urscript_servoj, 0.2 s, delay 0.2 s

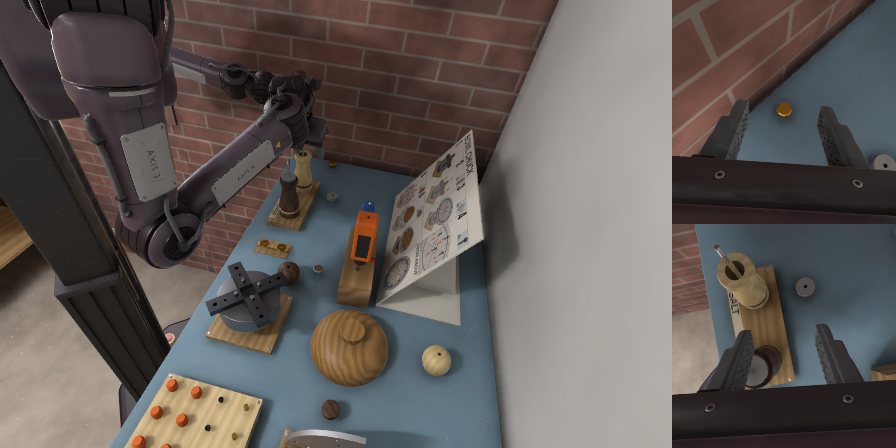R joints -6 3 -27 116 -36 -77 22, 409 32 215, 36 34 -87, 68 -73 0, 52. L joints -5 42 -30 106 4 -43 47, 525 238 158, 74 0 -67, 0 -100 0, 59. Torso joints 947. Base. Camera 88 -668 680, 38 63 -67, 89 -45 8
servoj([-0.1120, 0.0597, -0.4745, 2.0160, -0.6247, -1.3406, 0.3793]) # right
rq_move(134) # right
servoj([-0.0839, 0.7328, -0.5263, 1.8561, 0.0710, -0.7472, 0.8228]) # left
rq_move(119) # left
set_torso([0.947])
set_base([0.000, 0.000, 0.0000])

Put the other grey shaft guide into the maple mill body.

servoj([0.0438, 0.1021, -0.5196, 1.6864, -0.5475, -1.0909, 0.2905]) # right
servoj([-0.0872, 0.7352, -0.5259, 1.8597, 0.0737, -0.7460, 0.8229]) # left
set_base([0.000, 0.000, 0.0002])
